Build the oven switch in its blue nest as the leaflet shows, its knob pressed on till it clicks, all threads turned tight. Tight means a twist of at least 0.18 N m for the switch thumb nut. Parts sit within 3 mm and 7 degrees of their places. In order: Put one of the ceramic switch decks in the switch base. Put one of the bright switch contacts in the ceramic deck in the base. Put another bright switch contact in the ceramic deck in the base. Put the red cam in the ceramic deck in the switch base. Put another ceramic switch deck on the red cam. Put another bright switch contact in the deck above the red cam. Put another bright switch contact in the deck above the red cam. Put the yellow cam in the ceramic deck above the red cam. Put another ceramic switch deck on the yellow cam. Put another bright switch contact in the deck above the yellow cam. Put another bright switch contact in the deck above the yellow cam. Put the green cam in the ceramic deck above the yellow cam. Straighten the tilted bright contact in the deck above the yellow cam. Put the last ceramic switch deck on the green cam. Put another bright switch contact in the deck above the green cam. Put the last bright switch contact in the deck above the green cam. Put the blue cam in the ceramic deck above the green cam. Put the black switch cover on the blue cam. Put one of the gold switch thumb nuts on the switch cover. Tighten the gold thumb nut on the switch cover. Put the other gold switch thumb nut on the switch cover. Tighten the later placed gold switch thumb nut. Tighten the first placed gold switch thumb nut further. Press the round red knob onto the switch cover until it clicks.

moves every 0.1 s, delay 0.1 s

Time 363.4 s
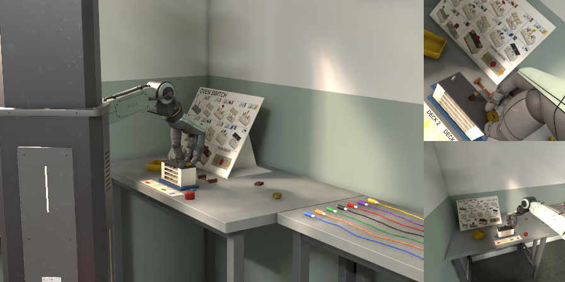C510 R479607765500600501568499573016t517538648i532572650m508574649r487550570e401557679

Rt508532488i496484494m499486494r499501498
Rt509534486i496483493m499485493r499501499
R500500500500508500500
R500500500500518500500r500501500
R500499500500524500500t508532487
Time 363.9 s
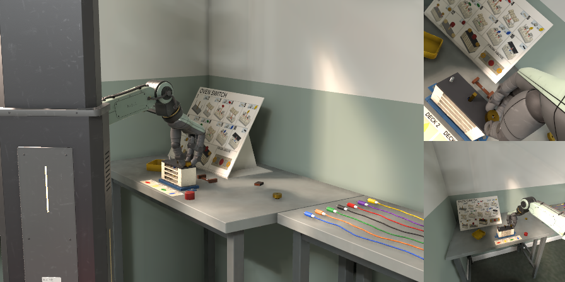C510 R479608765500600501574500567015t518538648i531573650m507573649r486551567e401557678

R500499501500519500500t508531488m500486494
Rt508533487i497482493
R501499500500502500500m500485493
hold
hold
R500499501499507500500
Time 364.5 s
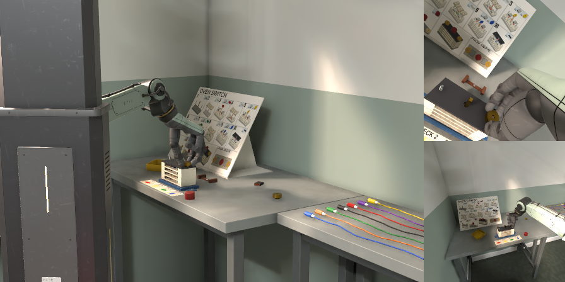C510 R479607765500600501586499550015t517538648i531572650m507574649r486552567e402557678

R500499501499519500500
R500500501500525500500
R500499500500519500500t511533486
R500499500500509500500
hold
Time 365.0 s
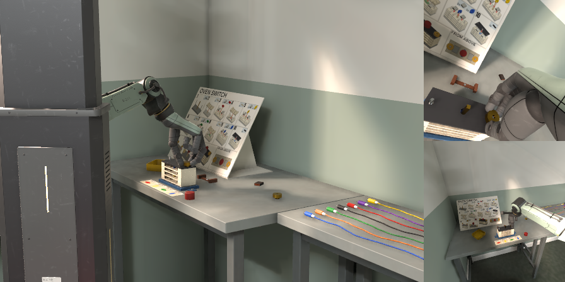C510 R478607765500600500597500525015t516539648i531572650m507574649r486552567e405557680

hold
R501499500500514501500
R501500501500528501500
R500499501500524500500
R500499500499511500500
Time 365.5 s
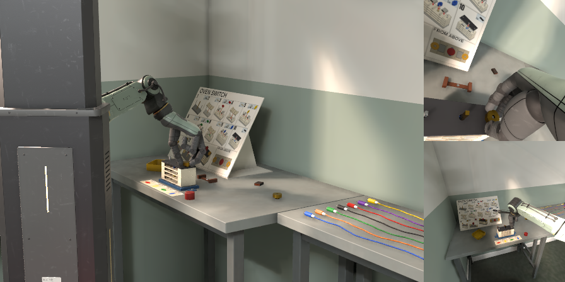C510 R479608765500600501600500503015t516538648i532572650m507574649r486552567e408558684

Rt514533487
R500499500500501500500
hold
hold
R500499500500508500500
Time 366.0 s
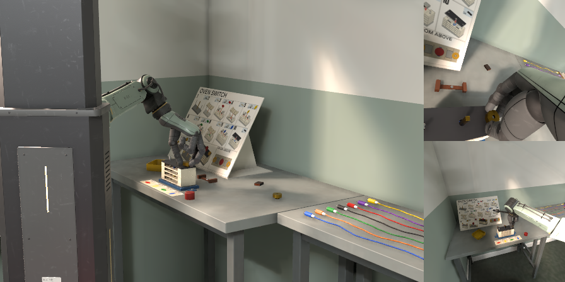C510 R479607765500600500600500494015t516538648i532572650m507574649r486552567e409558686

R500499500500517500500
R500499500500515501500t514533486i496482493
R500499500500508501500
hold
hold
